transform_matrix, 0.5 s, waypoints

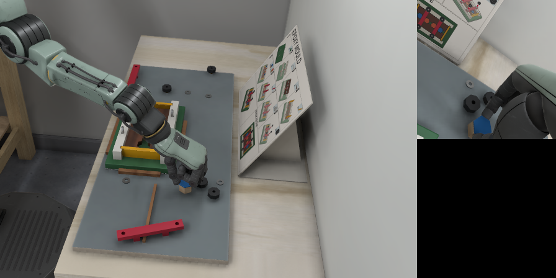R 678 -303 56, -1 0 -100, 99 -14 -1, 13, tips 20 33 149, 21 77 150, 8 53 80, -13 49 71. Base. Camera 681 -1146 892, 4 77 -64, 100 0 7
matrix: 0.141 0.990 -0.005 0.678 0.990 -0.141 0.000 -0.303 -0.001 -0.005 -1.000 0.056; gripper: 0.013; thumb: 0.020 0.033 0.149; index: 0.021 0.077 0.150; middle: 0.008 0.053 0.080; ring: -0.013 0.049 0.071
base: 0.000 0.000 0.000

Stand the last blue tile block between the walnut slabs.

matrix: 0.142 0.990 -0.005 0.658 0.990 -0.142 0.000 -0.273 -0.001 -0.005 -1.000 0.136; gripper: 0.000; thumb: 0.020 0.043 0.147; index: 0.022 0.068 0.148; middle: 0.008 0.054 0.076; ring: -0.013 0.051 0.068
